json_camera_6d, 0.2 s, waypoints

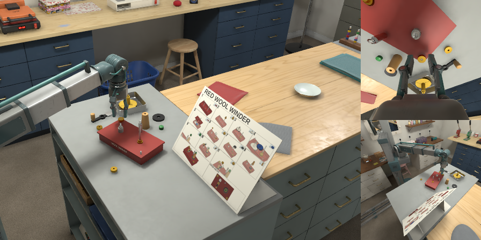R -258 -29 1605, -3 83 56, -100 -5 2, 35. Base. Camera 986, 4 -83 -56
{"arm": {"position": [-0.258, -0.029, 1.605], "rotation": [-0.042, 0.557, -0.829, -0.999, -0.051, 0.016], "gripper": 0.035}, "base": [0.000, 0.000, 0.000]}

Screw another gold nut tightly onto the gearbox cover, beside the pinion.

{"arm": {"position": [-0.257, -0.002, 1.551], "rotation": [0.440, 0.515, -0.736, -0.897, 0.222, -0.381], "gripper": 0.035}, "base": [0.000, 0.000, 0.000]}
